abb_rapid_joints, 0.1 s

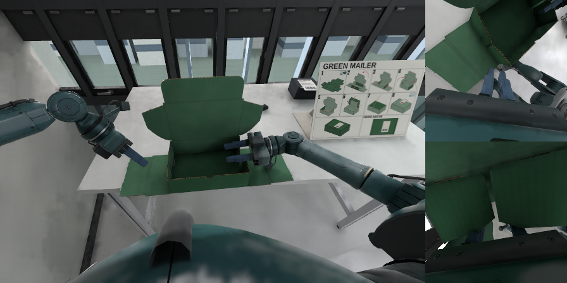R joints 30 48 -48 85 141 -56 82, 463 -130 75, 11 98 -17, -99 11 -2, 44. L joints 81 51 -89 104 108 -68 -5, 433 135 127, -10 -48 -87, -76 -52 38, 11. Torso joints 367. Base. Head -10 46. Camera 107 -14 516, 68 -12 -72, -17 -99 0
T_ROB_R: MoveAbsJ [30.2,47.9,-48.4,85.0,140.7,-56.2,81.9], vmax, fine, tool0;
T_ROB_R: g_MoveTo 44.3;
T_ROB_L: MoveAbsJ [81.3,51.5,-88.6,103.5,107.5,-67.9,-4.8], vmax, fine, tool0;
T_ROB_L: g_MoveTo 11.4;
Set_torso [367.2];
Set_base [0.0,0.0,0.0];
Set_head [-9.8,46.3];

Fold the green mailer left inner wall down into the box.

T_ROB_R: MoveAbsJ [30.1,47.2,-48.7,83.6,141.0,-57.0,81.9], vmax, fine, tool0;
T_ROB_R: g_MoveTo 44.6;
T_ROB_L: MoveAbsJ [75.1,63.3,-85.6,105.3,112.7,-60.1,-5.8], vmax, fine, tool0;
T_ROB_L: g_MoveTo 8.9;
Set_base [0.1,0.0,0.0];
